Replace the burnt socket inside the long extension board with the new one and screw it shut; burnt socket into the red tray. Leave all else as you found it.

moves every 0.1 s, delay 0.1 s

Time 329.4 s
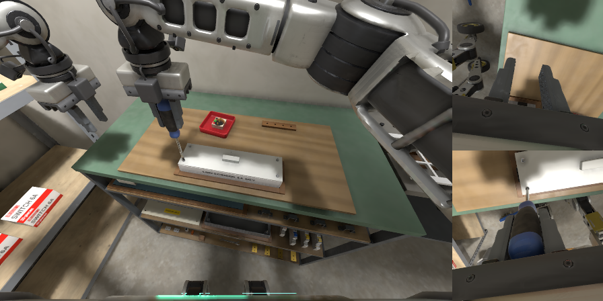C551 R469564323500600500594500467029e539518306 L417573333500600500520500598032e381516271 E500550

R500503500500557500500
R500503500500557500500
R500503500500557500500
R500503500500557500500
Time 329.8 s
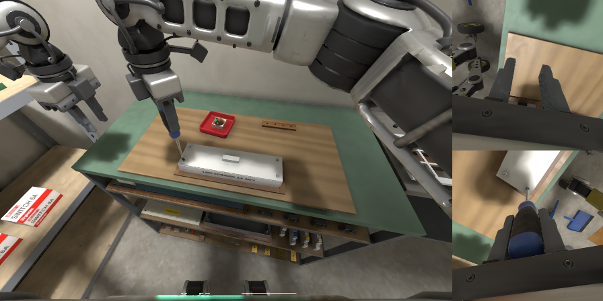C551 R469564323500600500539500408029e539517306 L417573333500600500520500598032e381516271 E500550

R499503500500557500500
R499503500500557500500e499501500
R499503500500556500500
R500503500500556500500
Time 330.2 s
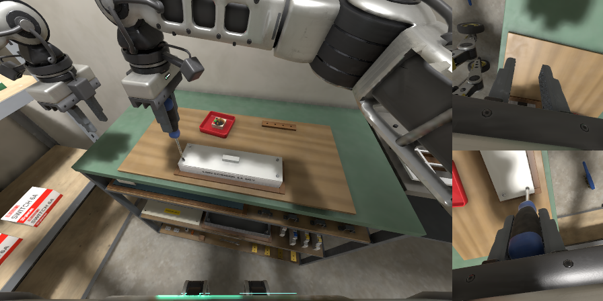C551 R469564323500600500458500409029e539517306 L417573333500600500520500598032e381516271 E500550

R500503500500557500500
R500503500500557500500
R499503501500557500500
R499503501500557500500
